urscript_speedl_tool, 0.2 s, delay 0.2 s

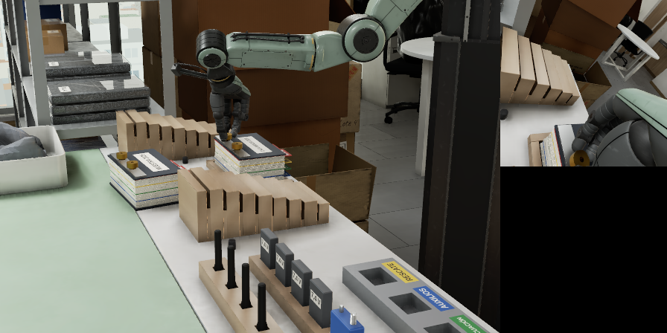R -64 472 1732, -1 100 1, 37 0 93, 16, tips 19 39 148, 30 74 150, 7 74 149, -13 52 68. Base. Camera 583, 0 31 95, 100 1 0

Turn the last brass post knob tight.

speedl(in_tool([0.000, -0.002, 0.000, 0.01, 0.02, 0.05]), a=5)
rq_move(253)
set_thumb([0.000, 0.000, 0.000])
set_index([0.000, 0.000, 0.000])
set_middle([0.000, 0.000, 0.000])
set_ring([0.000, 0.000, 0.000])
set_base([0.000, 0.000, 0.00])
